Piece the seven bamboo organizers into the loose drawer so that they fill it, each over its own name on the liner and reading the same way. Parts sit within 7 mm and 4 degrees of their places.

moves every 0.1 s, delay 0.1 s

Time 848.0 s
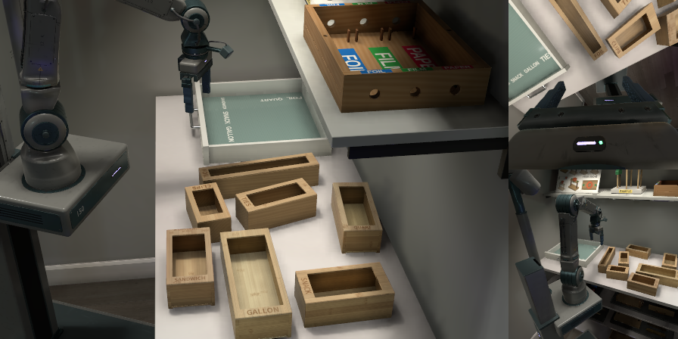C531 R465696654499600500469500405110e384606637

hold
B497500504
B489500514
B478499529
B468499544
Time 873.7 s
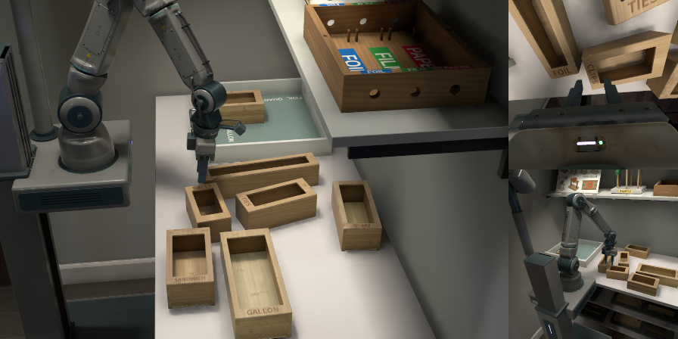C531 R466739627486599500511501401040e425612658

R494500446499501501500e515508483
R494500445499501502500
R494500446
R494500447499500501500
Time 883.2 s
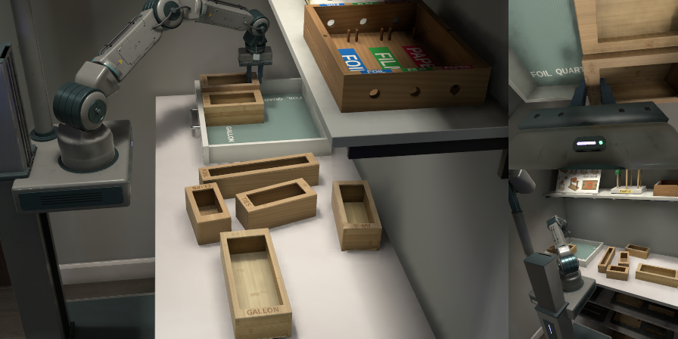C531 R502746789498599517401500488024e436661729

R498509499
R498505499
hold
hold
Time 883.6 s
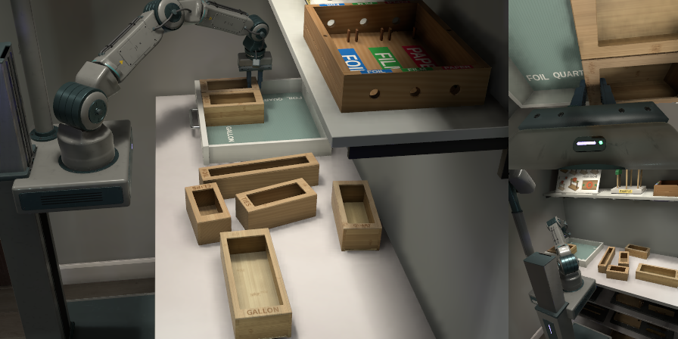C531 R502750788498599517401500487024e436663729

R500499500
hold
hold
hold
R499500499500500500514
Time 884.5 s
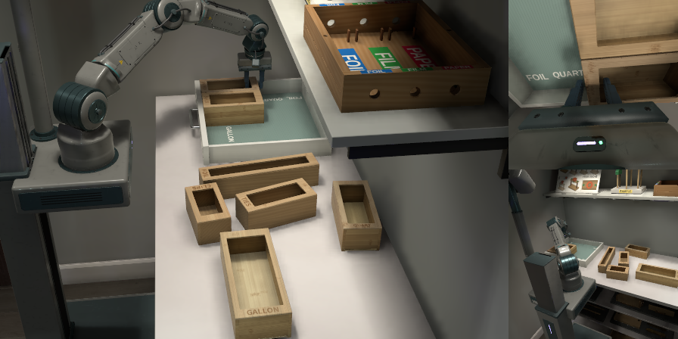C531 R502749788498599517401500487038e436663729

R498475496500499500500
R500475490500497500500
R501483476501492500500
R502493461501486501500
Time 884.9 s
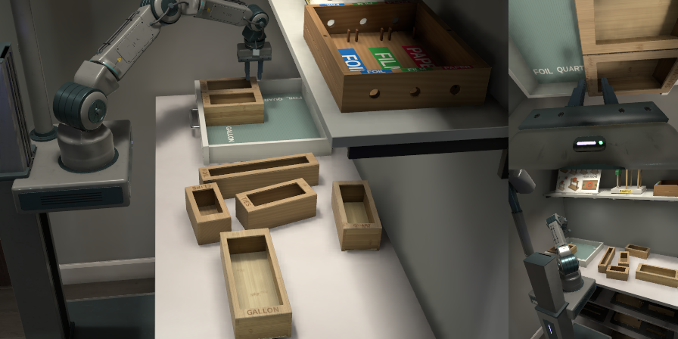C531 R501740786497598517401500484030e435657727

R502498451501483501500
R501500449501482501500
R501500448501481501500
R502500447501481501500
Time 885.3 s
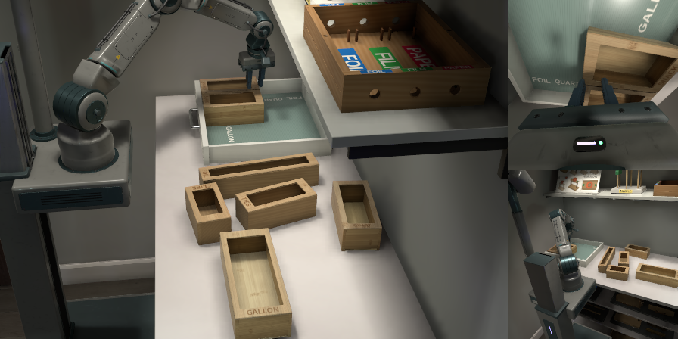C531 R502739765491598518409499460030e436646717

R502500446501481501500
R501500447501481501500
R501499447501481501500e507487476
R502499447501481501500e508490477
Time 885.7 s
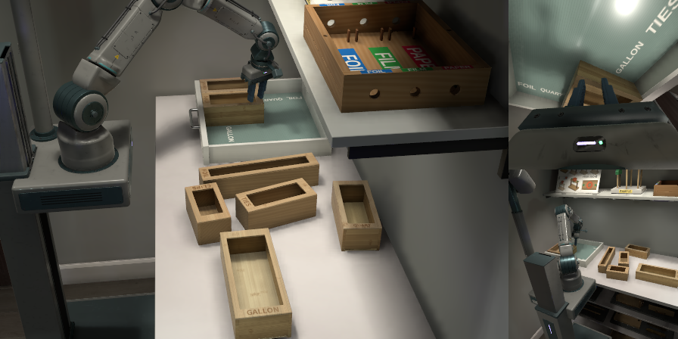C531 R503739742485598517424500435030e440638705

R502500447501481502500e509492477
R502500446501481502500
R502500446500481501500
R501500446500481501500
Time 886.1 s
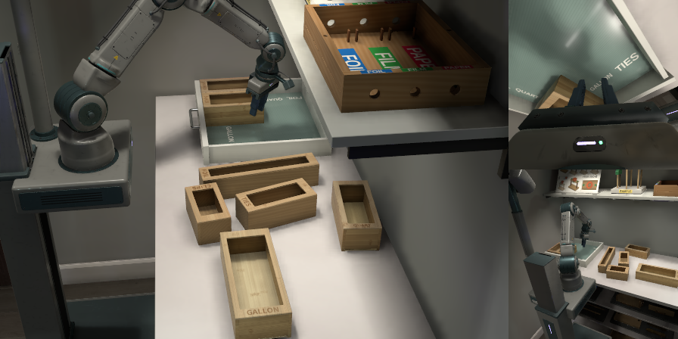C531 R503739719479597514445500416030e444633695

R502500447500482502500
R502499447500482502500
R502499447500481502500
R502500446500481501500
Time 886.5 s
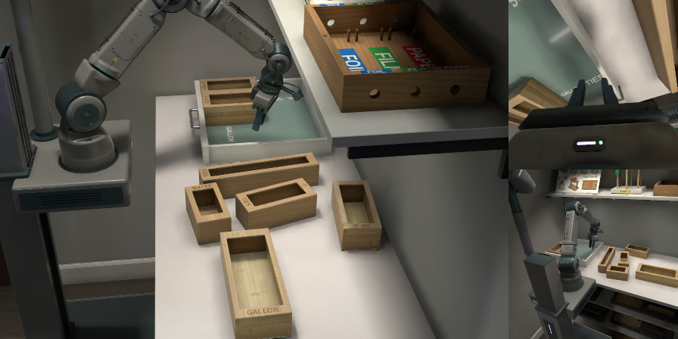C531 R504738695474596508470500405030e447631685

R502500446500481501500
R502500446500481502500
R502500446500481502500
R503500446499482501500
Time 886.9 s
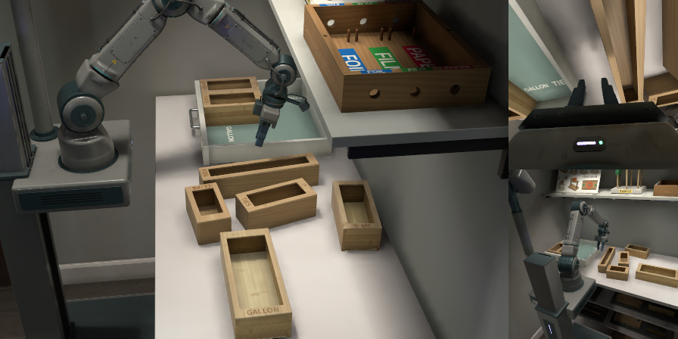C531 R505738672470595501499500400030e450631675

R502501451499483501500
R502504459499485501500
R501507472500490501500
R501508485500495501500e505505499
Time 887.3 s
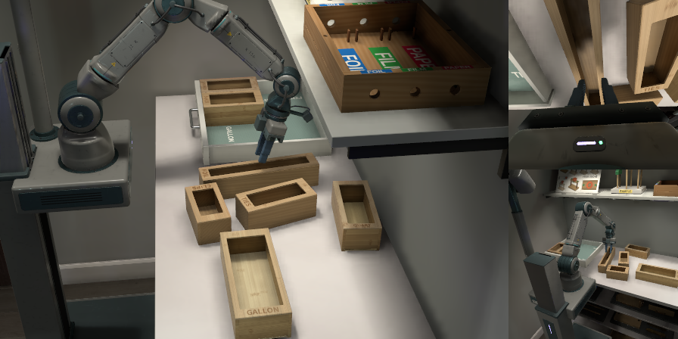C531 R506740652470595493522500403030e453632667

R500506494
R500504499
R500502500
R500501500
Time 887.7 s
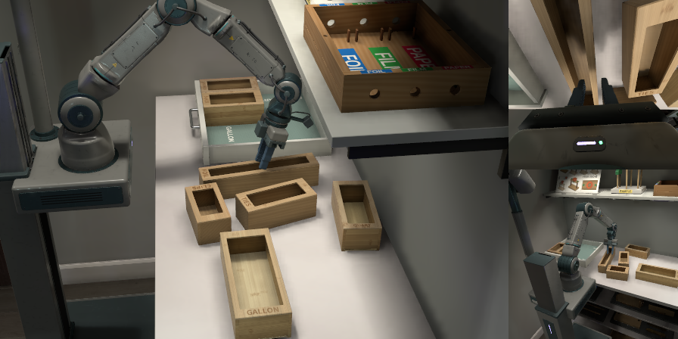C531 R506742650469595493525501403030e454633667

hold
hold
R500506500
R501512500500499499500
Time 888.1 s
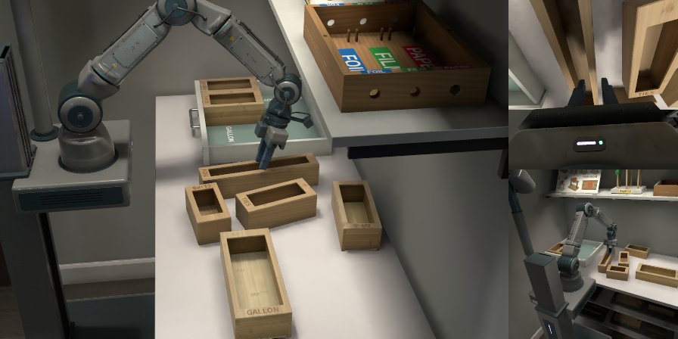C531 R506742650469595493525500403030e455633667

R501516500
R500517500
R500515500
R500510500
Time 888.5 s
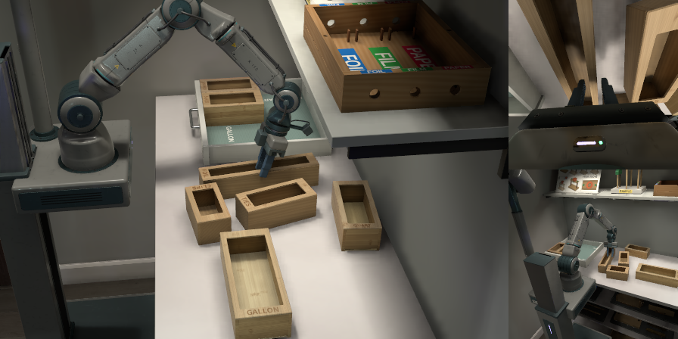C531 R506749650470595492526500403030e457636667

R500505500
hold
hold
R500499500500500500470
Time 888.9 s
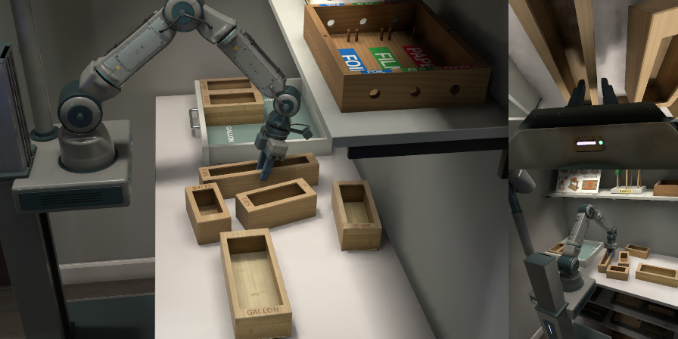C531 R506751650470595492526500403030e458638667

hold
hold
hold
R500498501
R500488502500501500500
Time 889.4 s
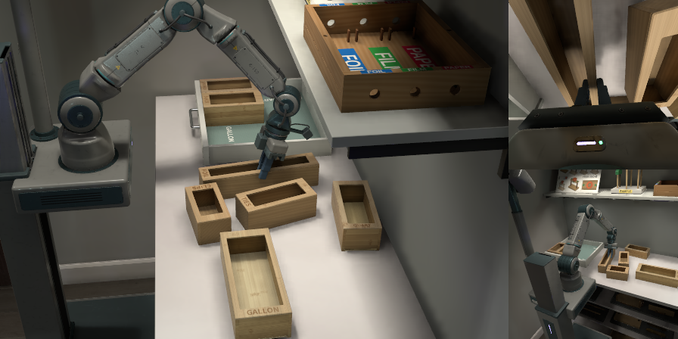C531 R506751650470595492525500403014e458637667

R501476504500502500500
R503462513500506500500
R505454524500510500500
R507455534500514500500
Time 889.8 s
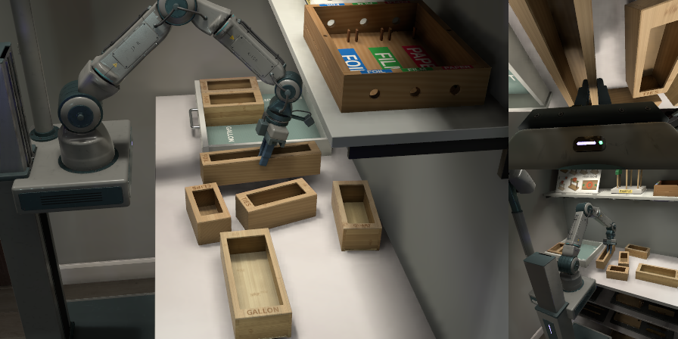C531 R507739654469595494519500402014e454633668

R508462540500516500500
R510477543500518500500
R511491545501519500500
R511498546501519500500
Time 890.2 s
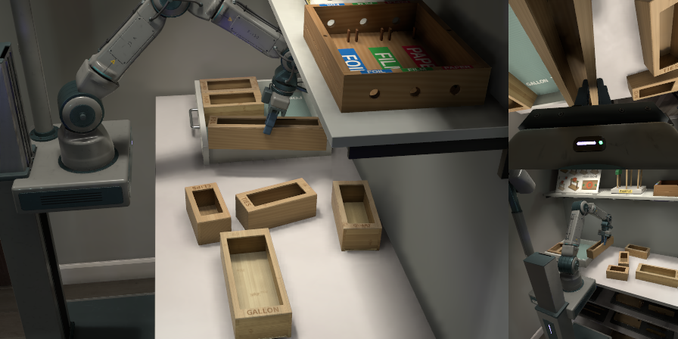C531 R510726669469595500497499400014e450630673

R510499547501519500500
R510500547500519500500
R510500546500519500500
R511500545501519500500
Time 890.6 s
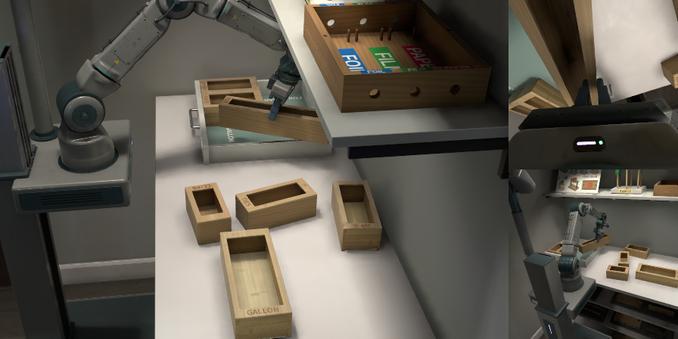C531 R515726689470595509468499405014e452634680

R511499545501519500500
R511499545500519500500
R511499546500519499500
R511499546501519499500
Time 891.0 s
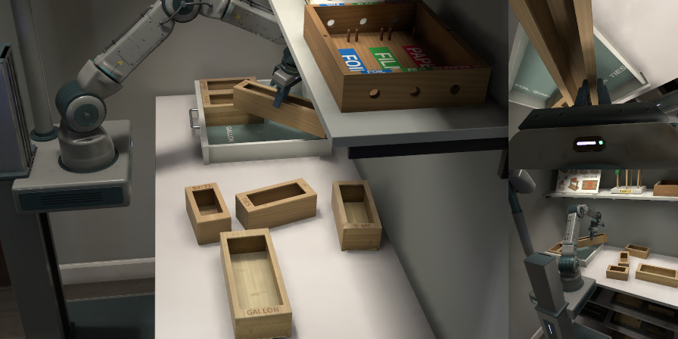C531 R520726712474595518439498421014e454639687

R511499545501520500500e501513520
R511499545501520500500
R511500546500519500500
R511499545500519499500
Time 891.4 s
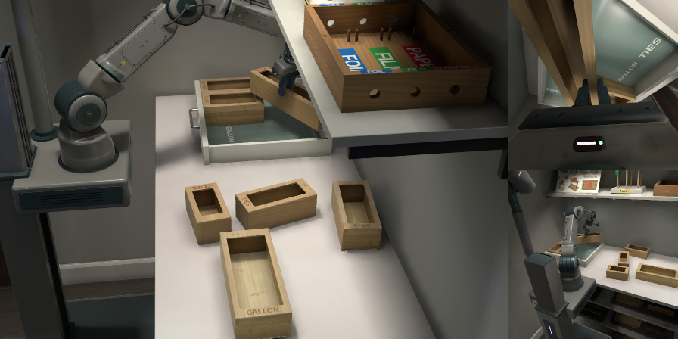C531 R525726732481595525418499442014e454644695

R512499545501519499500
R511499545501519500500
R511502543500519500500
R511509539500517499500
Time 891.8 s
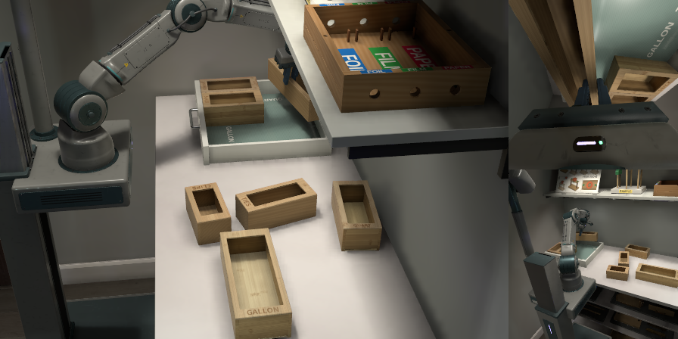C531 R530726751489595529405499468014e455653703

R509516534501514499500
R506515522501510500500
R503510511500505500500
R501505503
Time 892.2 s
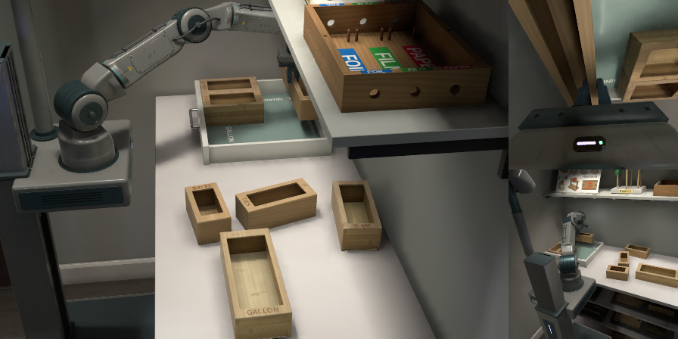C531 R534733764495595530401499487014e457663709

R500504500
hold
R500501500
hold
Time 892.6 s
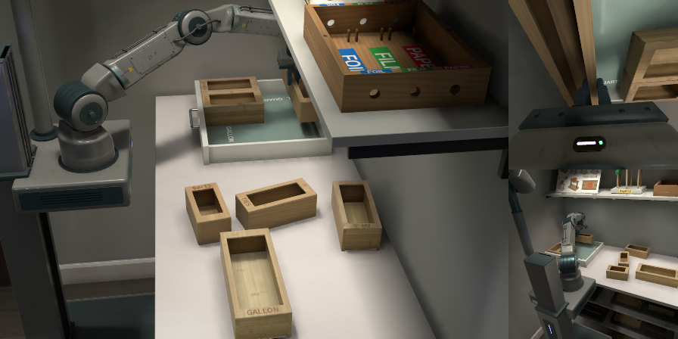C531 R534734764495595530401499487014e458665710

hold
hold
R501501499501501499500
R501503499
R500504499
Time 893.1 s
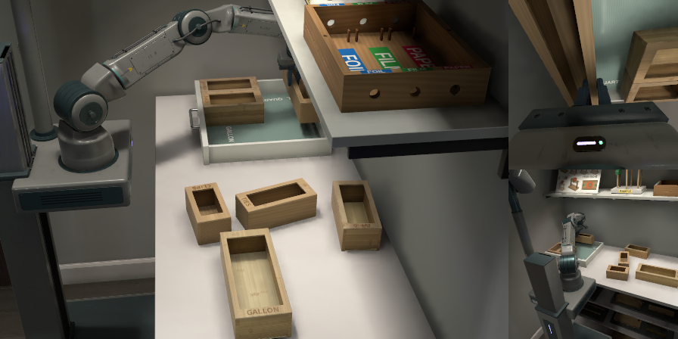C531 R534735764496595530401500488014e458665710

R501504499
R500506499
R500508500
R500511501
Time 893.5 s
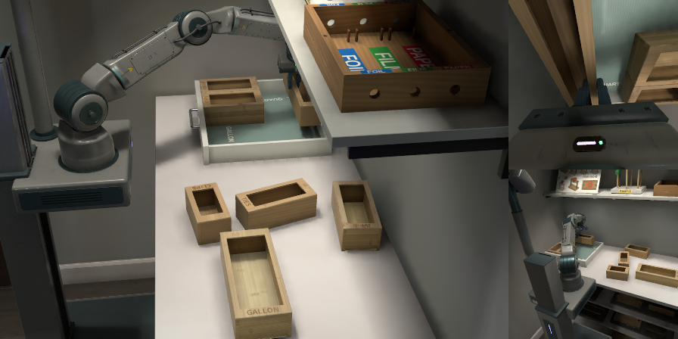C531 R534738764496595531401500488014e458665710

R501513501
R502515501
R502516502
R501515502
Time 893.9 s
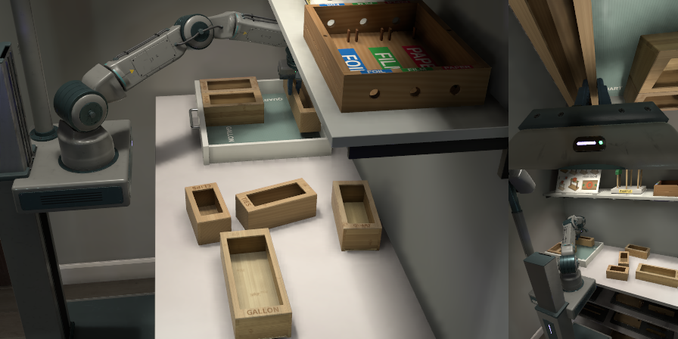C531 R535745765496595530401500488014e459669711

R501512501
R501508500
R501504501
hold
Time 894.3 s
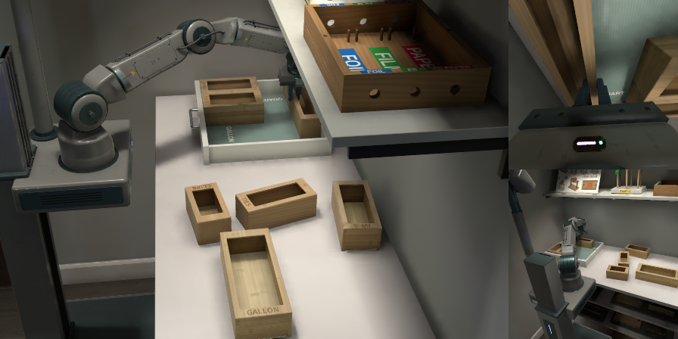C531 R535749765496595530401499488014e460673711

hold
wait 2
R501500500500500500514
hold
hold
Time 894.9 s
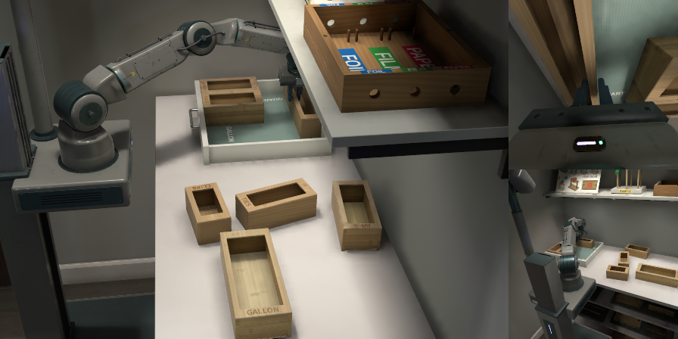C531 R535750766495595530401499487028e460674711

hold
R500495500
R500485500
R500476495500499500511
R502474487499496500500
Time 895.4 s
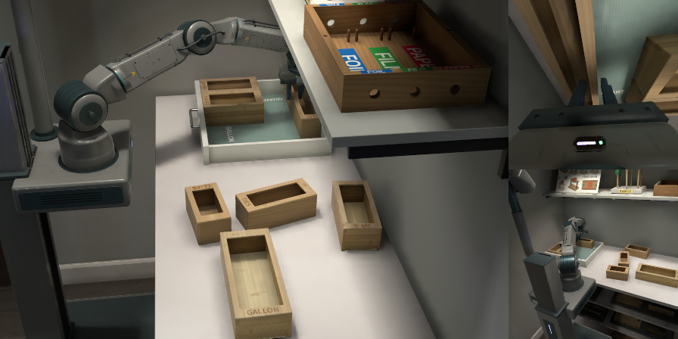C531 R535747766496595530401499487028e460672711

R506481474497492499500
R509491459496487499500
R510498449495484499500
R512500445495483499500e508497484
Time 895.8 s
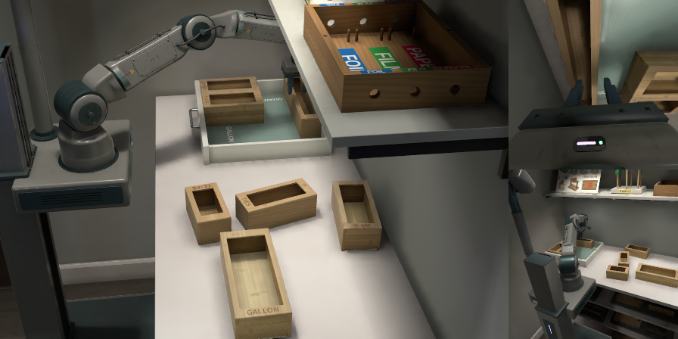C531 R537739755493596526403500476039e461667706

R512501446494483498500e507497485
R512501446494483497500e508494483
R512500445495483497500e507493483
R513500445495482497500
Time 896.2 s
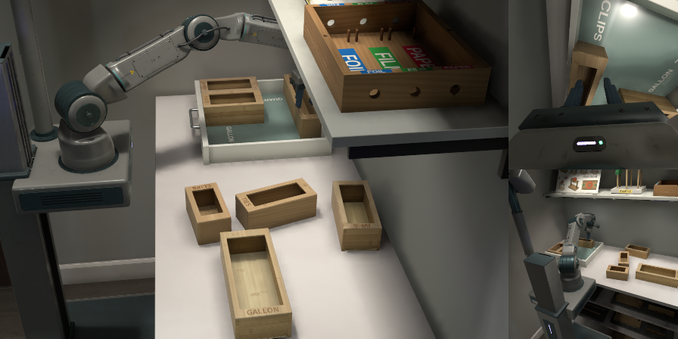C531 R542739734491598517411500455039e464665699

R513500446495482497500
R513500445495483496500
R513500445496483496500
R513500446496483496500
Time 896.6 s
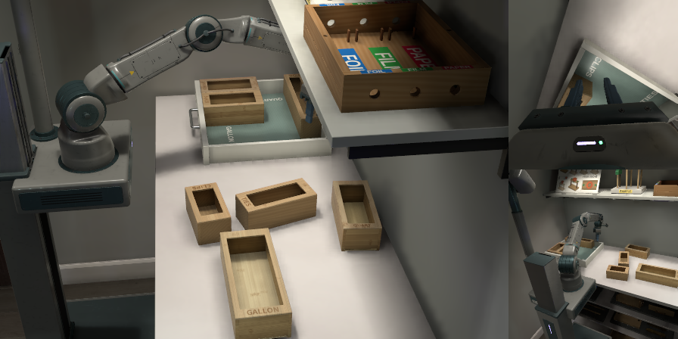C531 R548739707493599507428500431039e467662691

R514500447496483495500
R514500447496483495500
R513500446497482495500
R514500446497482495500
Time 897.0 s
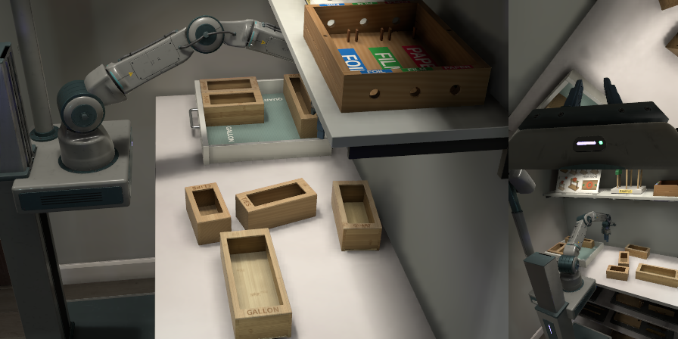C531 R554739684498600501448500414039e469660681

R514499446498483494500
R514499447498483494500
R514500447498483494500
R515500448498483494500
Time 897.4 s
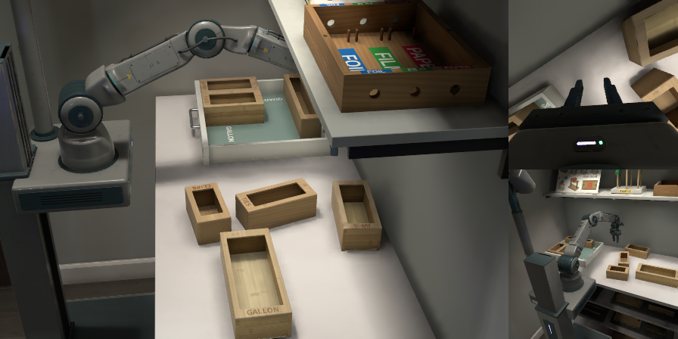C531 R560739661507600499473501404039e471658670

R513501451499484495500
R511503457500486495500
R508506469500489496500
R505508483500494498500
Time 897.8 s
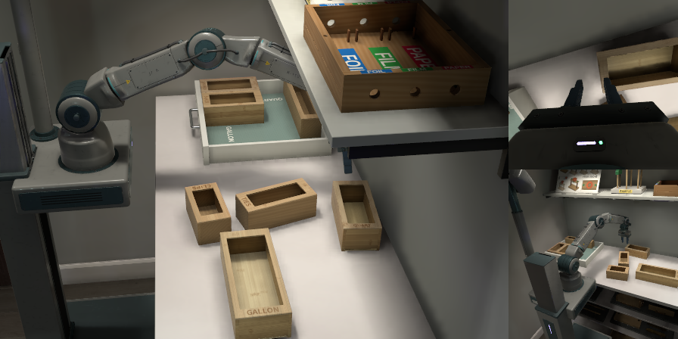C531 R565740642514599500494500400039e473660656

R503507493
R501505498500499499500
hold
hold
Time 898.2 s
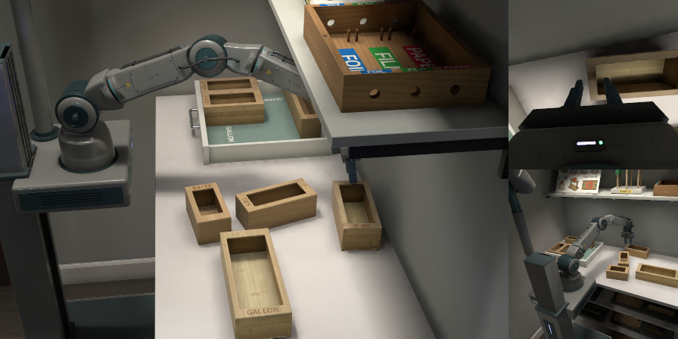C531 R567743635517599501502501400039e474662652

R500500500
hold
hold
R500505501499500501500
R500512501
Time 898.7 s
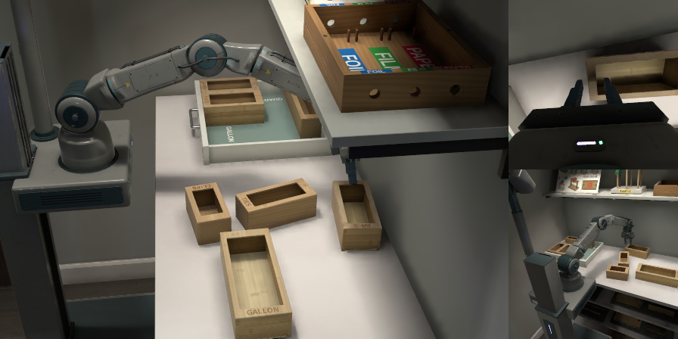C531 R567743635517599501502501400039e474661652

R500517501
R500517500
R500514500
R500509500
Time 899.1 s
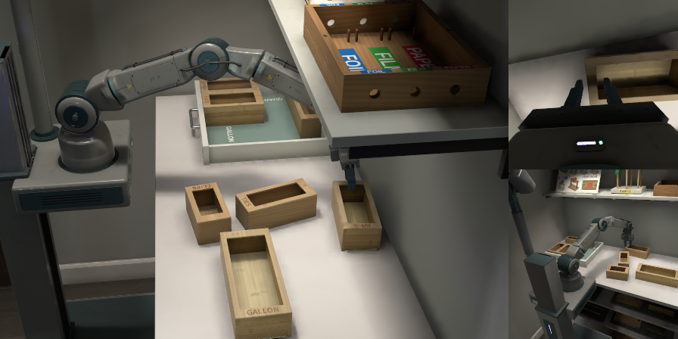C531 R567749635516599500502500400039e475665653

R500505500
hold
R500500500
R500499500500500500461
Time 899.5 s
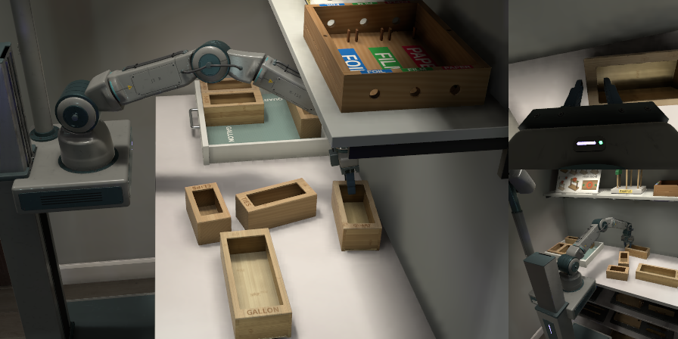C531 R567752635516599500502500400039e476666653

hold
hold
hold
R500499500
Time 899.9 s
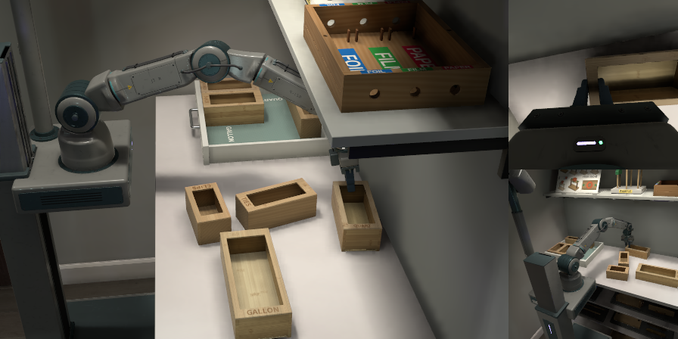C531 R567752635516599500502500400018e476666653

R498490501
R496477503500497500500e494485506
R490462509500492500500
R484454516499488500500
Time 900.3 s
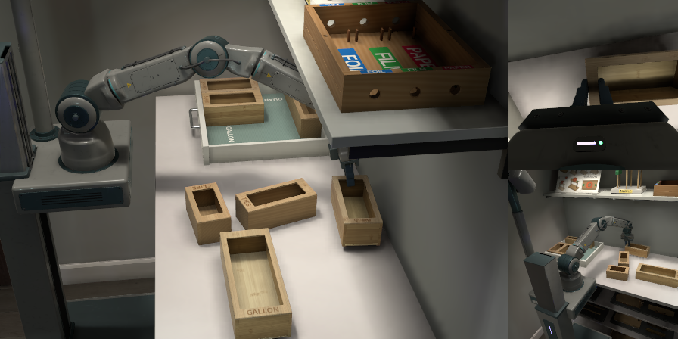C531 R566745636516599502506501400018e475663653

R480454519499485500500
R479460520499483500500
R481476519500484500500
R484491517500487500500
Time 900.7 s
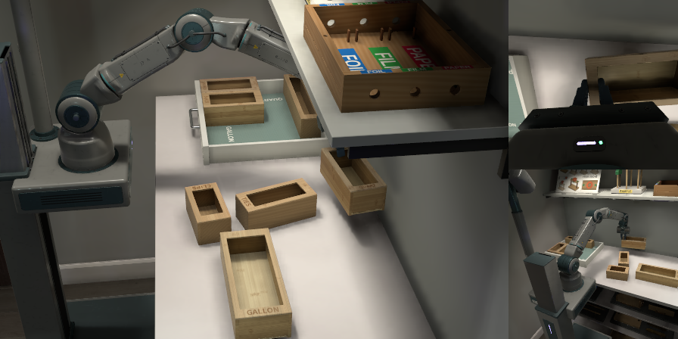C531 R558727644516599505528500404018e466647657

R488499512499490501500
R493499508499493500500
R496499504
R498499501500499500500
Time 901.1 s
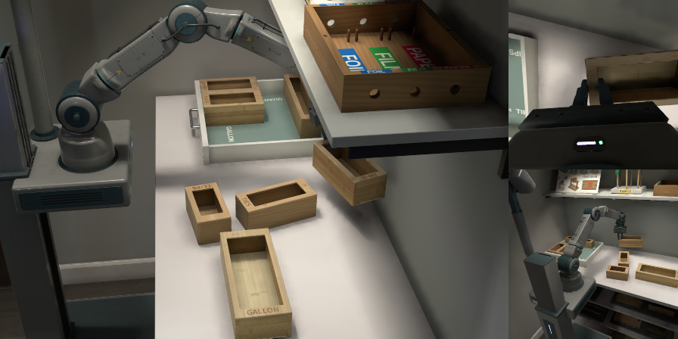C531 R553727649515599507541500409018e462641658

hold
hold
R498499503499498499500
R494499507499494499500
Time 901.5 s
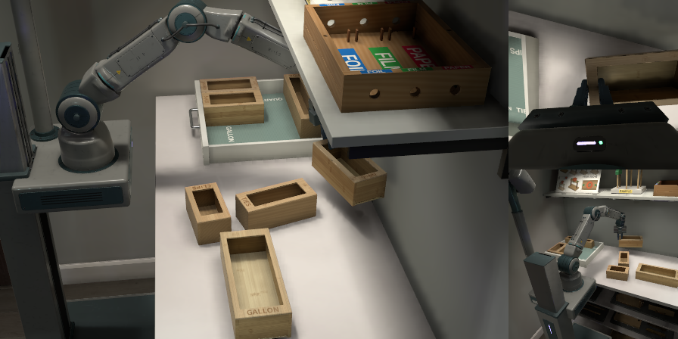C531 R553727649515599507542501409018e462641658

R490499512499491500500
R487499514500489500500
R485499518500485500500
R482499522499482500500
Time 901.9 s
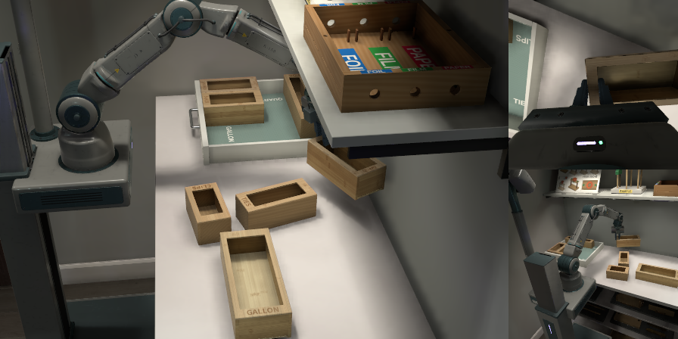C531 R548727655514599510555500416018e459637658

R481499524499482500500
R482499524500482500500
R483499523500481500500
R484500523500481500500
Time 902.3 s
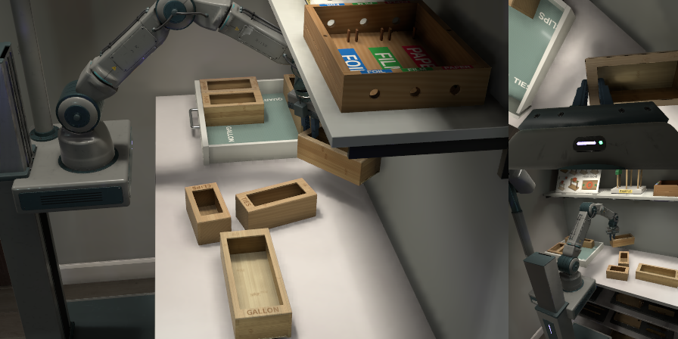C531 R540727665510599513576500435019e454632659

R484500525500480500500
R485499525500480500500
R486499524500480500500
R486499525500480500500
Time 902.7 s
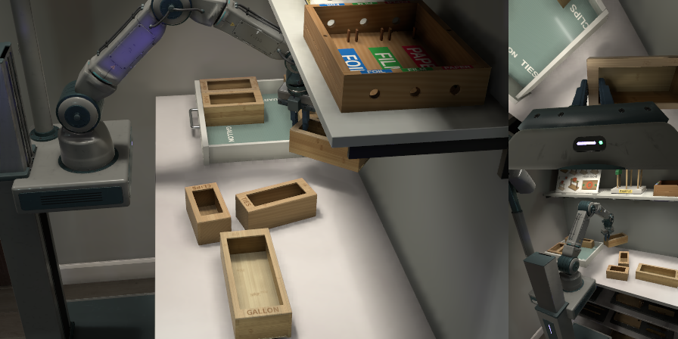C531 R533726675506599515591501458020e451630661

R487500525500480499500
R488499524500480499500
R489499524500480500500
R490499524500481500500
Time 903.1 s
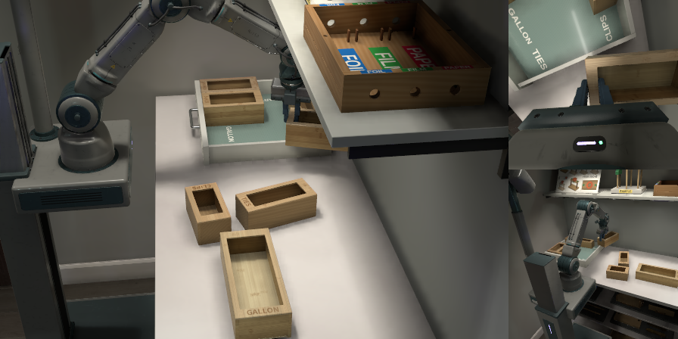C531 R528726686501599516599501487019e450628662

R490500523501481499500
R490500524501481499500
R491499524500481499500
R492500524500482500500
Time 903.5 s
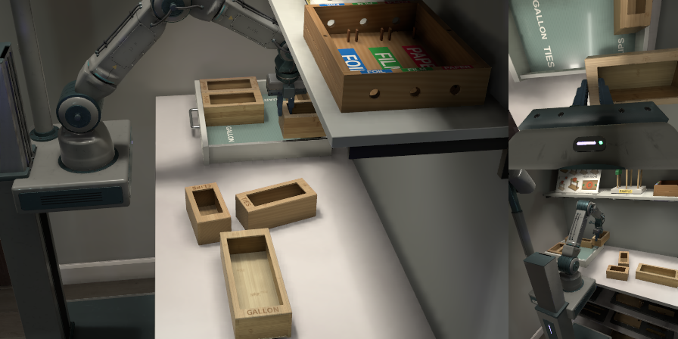C531 R523727696496599517599501516018e450629664

R493500524500482500500
R494499524501482499500
R494499524501482499500e503505511
R494499524500482500500
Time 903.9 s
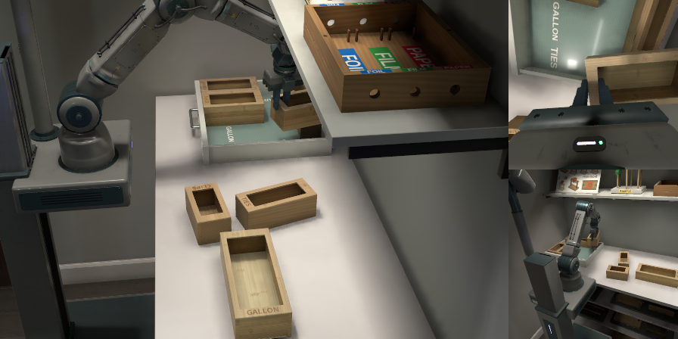C531 R521727707492598516591501542018e452630667

R496499524500481499500
R496500524500481499500
R497499524501482500500
R498499525501482500500
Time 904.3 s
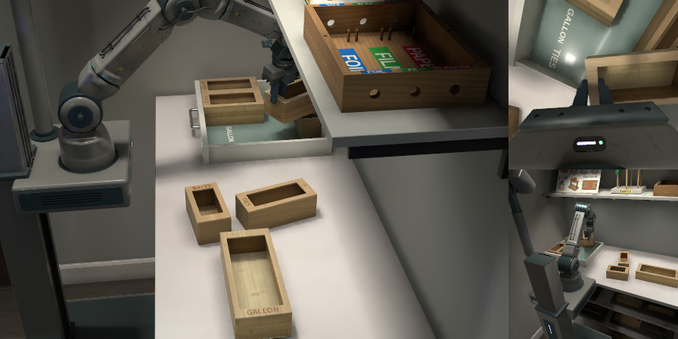C531 R518727717488598512575501566018e454634672

R499500524500481499500
R499500524500481499500
R500499525501482500500
R501499525501482500500
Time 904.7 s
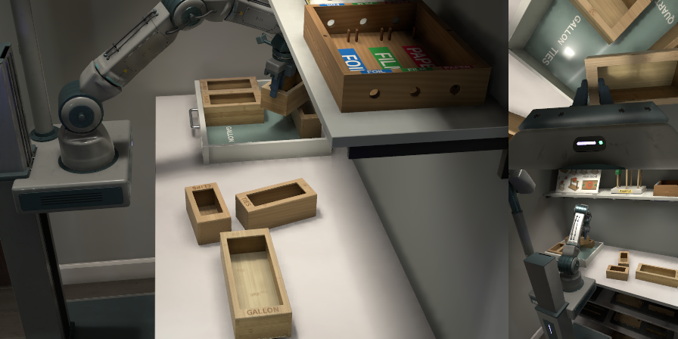C531 R518727728485598508553501585018e457639677

R502500524501482499500
R502500524501481499500
R503499525500481500500
R504499525500482500500
